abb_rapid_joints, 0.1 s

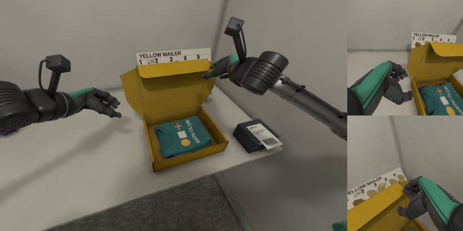R joints 56 61 -38 132 23 -79 117, 562 -205 286, 68 43 -60, 64 -75 19, 41, tips 15 19 124, 21 74 125, 3 75 125, -12 75 121, -27 77 109. L joints 58 69 -47 133 53 -56 95, 495 119 206, 18 -66 -73, -96 -27 1, 43, tips 15 -18 124, 21 -76 125, 4 -76 125, -13 -77 122, -28 -78 110. Torso joints 222. Base. Head -9 34. Camera 152 -13 478, 72 -12 -68, -15 -99 2
T_ROB_R: MoveAbsJ [56.0,61.5,-37.9,132.1,23.1,-79.0,117.4], vmax, fine, tool0;
T_ROB_R: g_MoveTo 40.9;
T_ROB_R: Set_thumb [14.8,18.6,124.2];
T_ROB_R: Set_index [21.3,74.2,125.0];
T_ROB_R: Set_middle [3.1,74.6,125.0];
T_ROB_R: Set_ring [-12.2,75.3,121.4];
T_ROB_R: Set_little [-27.2,77.4,108.9];
T_ROB_L: MoveAbsJ [57.7,68.8,-46.6,132.7,53.0,-56.5,94.6], vmax, fine, tool0;
T_ROB_L: g_MoveTo 43.0;
T_ROB_L: Set_thumb [14.7,-18.0,124.2];
T_ROB_L: Set_index [21.0,-75.6,125.2];
T_ROB_L: Set_middle [3.9,-76.4,125.3];
T_ROB_L: Set_ring [-12.6,-76.8,121.9];
T_ROB_L: Set_little [-27.6,-78.3,109.6];
Set_torso [222.4];
Set_base [0.0,0.0,0.0];
Set_head [-8.5,34.4];

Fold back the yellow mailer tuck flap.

T_ROB_R: MoveAbsJ [54.8,62.8,-34.1,129.2,31.1,-77.7,119.1], vmax, fine, tool0;
T_ROB_R: g_MoveTo 41.7;
T_ROB_R: Set_thumb [15.0,18.7,124.2];
T_ROB_R: Set_index [20.8,74.7,125.1];
T_ROB_R: Set_middle [4.1,75.5,125.0];
T_ROB_R: Set_ring [-12.2,74.6,121.5];
T_ROB_R: Set_little [-27.1,76.8,108.9];
T_ROB_L: MoveAbsJ [57.5,68.8,-46.2,132.1,53.2,-55.6,95.3], vmax, fine, tool0;
T_ROB_L: g_MoveTo 42.8;
T_ROB_L: Set_thumb [14.9,-18.2,124.3];
T_ROB_L: Set_index [21.0,-74.9,125.2];
T_ROB_L: Set_middle [3.9,-76.1,125.2];
T_ROB_L: Set_ring [-12.5,-76.6,121.9];
T_ROB_L: Set_little [-27.5,-77.7,109.6];
Set_base [-0.2,-0.1,0.0];
